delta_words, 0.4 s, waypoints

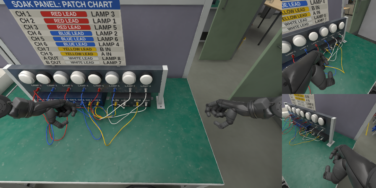R 280 457 278, -46 86 -20, -31 6 95, 13, tips 17 27 106, 17 67 108, 6 44 74, -10 40 66, -21 39 59. L -281 457 280, 46 86 -21, -31 -6 -95, 13, tips 18 -27 106, 17 -67 108, 6 -44 74, -10 -40 66, -21 -39 60. Base. Head 0 47. Camera 1485, 0 73 68, 100 0 0

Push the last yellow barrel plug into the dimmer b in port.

done
